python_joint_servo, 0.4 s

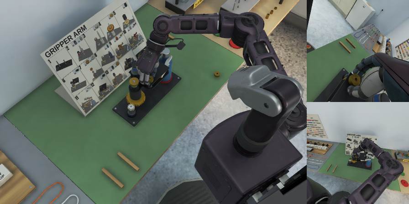R joints 95 25 -97 82 129 -68 -67, 475 17 177, 0 1 -100, -43 90 1, 26, tips 13 20 104, 20 59 105, 6 59 105, -8 34 55, -18 32 50. Torso joints 601. Base. Camera -76 314 1022, 46 -26 -85, -49 -87 0
arm.servo_j([1.657, 0.438, -1.698, 1.435, 2.255, -1.187, -1.173])
arm.gripper.move(0.026)
arm.move_thumb(0.013, 0.020, 0.104)
arm.move_index(0.020, 0.059, 0.105)
arm.move_middle(0.006, 0.059, 0.105)
arm.move_ring(-0.008, 0.034, 0.055)
arm.move_little(-0.018, 0.032, 0.050)
torso.move(0.601)
base.move(0.000, 0.000, 0.000)

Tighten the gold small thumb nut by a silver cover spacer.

arm.servo_j([1.681, 0.493, -1.728, 1.540, 2.195, -1.046, -0.972])
arm.gripper.move(0.006)
arm.move_thumb(0.013, 0.023, 0.105)
arm.move_index(0.020, 0.053, 0.105)
arm.move_middle(0.006, 0.054, 0.105)
arm.move_ring(-0.008, 0.033, 0.055)
